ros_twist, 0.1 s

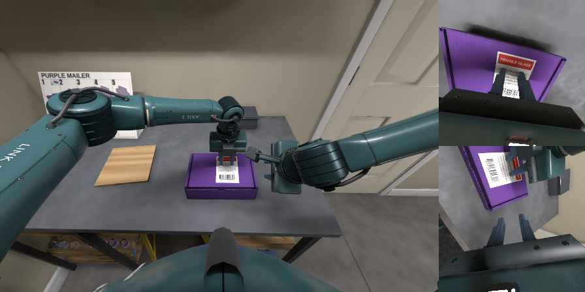R 406 -132 165, 59 8 -80, 80 -3 59, 30. L 499 -18 89, 4 1 -100, 1 -100 -1, 26. Base. Head 1 43. Camera 112 0 524, 73 1 -68, 2 -100 0

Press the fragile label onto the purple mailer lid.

right_twist: {linear: {x: 0.010, y: -0.148, z: 0.047}, angular: {x: 0.26, y: 0.58, z: 0.09}}
right_gripper: {position: 0.030}
left_twist: {linear: {x: -0.002, y: -0.004, z: -0.026}, angular: {x: 0.00, y: 0.00, z: 0.00}}
left_gripper: {position: 0.026}
cmd_vel: {linear: {x: 0.000, y: 0.000}, angular: {z: 0.00}}
head: {pan: 0.00, tilt: 0.00}
